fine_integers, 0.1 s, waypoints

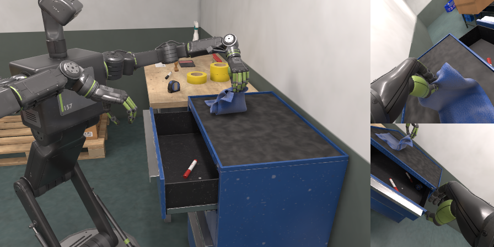R 331 -1 1120, 15 18 -97, 65 72 23, 25, tips 15 27 124, 21 67 125, 4 67 125, -12 67 121, -28 70 109. L 442 554 1088, 15 -14 -98, -71 67 -20, 2, tips 15 -36 125, 20 -54 127, 6 -53 127, -12 -47 121, -28 -49 109. Camera 1060 -658 1560, -53 73 -43, 81 59 0
33095,-106,111972,10931,28466,3433,2500,1486,2690,12411,2084,6673,12510,427,6707,12520,-1244,6736,12145,-2771,6968,10917,44175,55423,108813,-12012,27990,-2885,244,1487,-3584,12471,2026,-5377,12654,557,-5279,12687,-1238,-4706,12150,-2791,-4851,10938

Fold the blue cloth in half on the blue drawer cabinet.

33107,-115,111957,10942,28472,3439,2494,1472,2636,12402,2053,6692,12507,452,6797,12532,-1252,6718,12208,-2764,6974,10915,41402,58074,108922,-11494,26824,-5771,0,1931,-7131,10738,1934,-3118,11607,508,-4000,12010,-1220,-4734,12199,-2767,-4926,10936
